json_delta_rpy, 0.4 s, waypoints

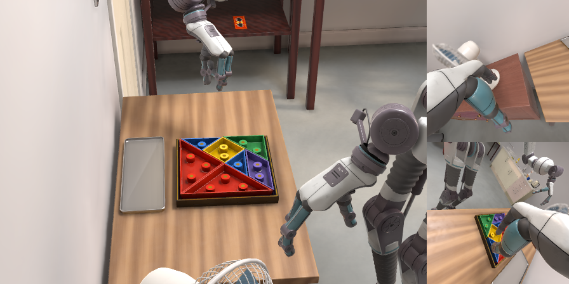R 509 -369 175, 17 11 -98, -33 94 5, 13, tips 21 35 154, 23 82 155, 9 54 93. L 591 317 247, 0 0 -100, -100 0 0, 119, tips 21 13 152, 30 -130 154, 6 -130 154. Base. Camera 1117 1041 1132, -31 -73 -61, -91 40 -1

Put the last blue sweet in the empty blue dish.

{"done": true}
